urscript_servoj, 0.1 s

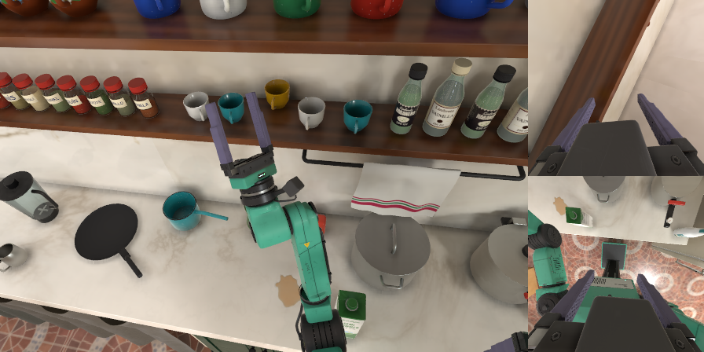R joints 159 18 -109 72 -29 115 -124, 270 -20 1508, 0 0 -100, 0 -100 0, 80. L joints 68 13 12 85 -14 -12 145, 549 447 1714, 56 31 77, -78 51 37, 80. Torso joints 945. Camera 140 282 2076, 58 19 -79, 18 -98 -10
servoj([2.7783, 0.3190, -1.9106, 1.2516, -0.4980, 2.0114, -2.1567]) # right
rq_move(0) # right
servoj([1.1808, 0.2186, 0.2091, 1.4877, -0.2456, -0.2124, 2.5299]) # left
rq_move(0) # left
set_torso([0.945])

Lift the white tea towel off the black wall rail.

servoj([1.0690, 0.3905, 0.0215, 1.6290, -0.2064, -0.3097, 2.5263]) # left
